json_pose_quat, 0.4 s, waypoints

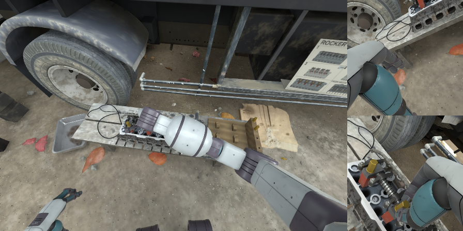R 664 106 523, 0 -1 -100, 97 23 0, 5, tips 24 40 153, 24 75 155, 9 56 87. L 282 423 493, 0 0 -100, -100 0 0, 119, tips 21 13 152, 30 -130 154, 6 -130 154. Base. Head -6 55. Camera 257 -7 1189, 57 -6 -82, -10 -100 0
{"right": {"position": [0.664, 0.106, 0.523], "rotation": [0.003, 0.621, 0.784, -0.001], "gripper": 0.005, "thumb": [0.024, 0.040, 0.153], "index": [0.024, 0.075, 0.155], "middle": [0.009, 0.056, 0.087]}, "left": {"position": [0.282, 0.423, 0.493], "rotation": [0.000, -0.707, 0.707, 0.000], "gripper": 0.119, "thumb": [0.021, 0.013, 0.152], "index": [0.030, -0.130, 0.154], "middle": [0.006, -0.130, 0.154]}, "base": [0.000, 0.000, 0.000], "head": [-0.100, 0.965]}

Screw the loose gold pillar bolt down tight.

{"right": {"gripper": 0.000, "thumb": [0.009, 0.045, 0.152], "index": [0.038, 0.071, 0.154], "middle": [0.009, 0.056, 0.086]}, "base": [0.000, 0.000, -0.001]}
